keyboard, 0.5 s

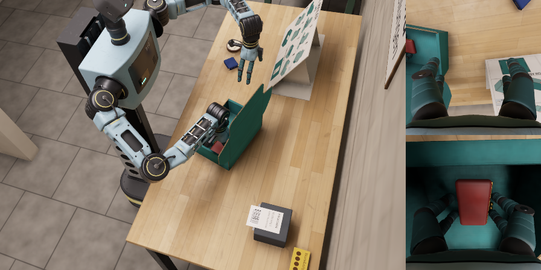R -57 1302 783, 0 100 0, -81 0 59, 62, tips 19 -39 131, 19 39 131, -19 38 131, -19 -38 131. L 78 1130 1033, 0 100 -1, 45 1 89, 112, tips 19 66 131, 19 -66 131, -19 -66 131, -19 66 131. Base. Camera 2119, -9 84 54, 99 10 0

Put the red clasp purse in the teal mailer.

R> r51 z7 thumb 0 -3 0 index 0 1 0 middle 0 3 0 ring 0 -3 0
